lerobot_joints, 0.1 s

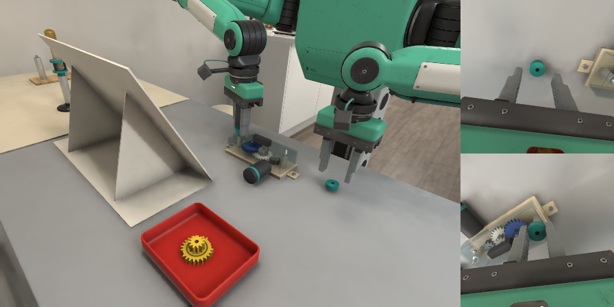R joints 104 21 -110 106 -81 72 -81, 516 -26 64, 0 0 -100, -30 -95 0, 25. L joints 81 53 -87 121 -97 89 72, 484 221 49, 0 0 -100, 7 -100 1, 45. Torso joints 562. Base. Camera 960 406 354, -59 -62 -51, -74 68 3
{"right_j1.pos": 103.8, "right_j2.pos": 20.5, "right_j3.pos": -110.3, "right_j4.pos": 105.9, "right_j5.pos": -81.4, "right_j6.pos": 71.8, "right_j7.pos": -81.0, "right_grip.pos": 23, "left_j1.pos": 81.3, "left_j2.pos": 52.9, "left_j3.pos": -86.8, "left_j4.pos": 121.2, "left_j5.pos": -96.5, "left_j6.pos": 89.2, "left_j7.pos": 72.1, "left_grip.pos": 41, "t1.pos": 562.2, "forward.pos": 0.0, "left.pos": 0.0, "turn_left.pos": 0.0}

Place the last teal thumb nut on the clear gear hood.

{"right_j1.pos": 104.5, "right_j2.pos": 20.5, "right_j3.pos": -111.2, "right_j4.pos": 105.8, "right_j5.pos": -80.8, "right_j6.pos": 71.2, "right_j7.pos": -53.4, "right_grip.pos": 0, "left_j1.pos": 81.3, "left_j2.pos": 52.9, "left_j3.pos": -86.8, "left_j4.pos": 121.2, "left_j5.pos": -96.5, "left_j6.pos": 89.2, "left_j7.pos": 72.1, "left_grip.pos": 41, "t1.pos": 562.3, "forward.pos": 0.0, "left.pos": 0.1, "turn_left.pos": 0.0}
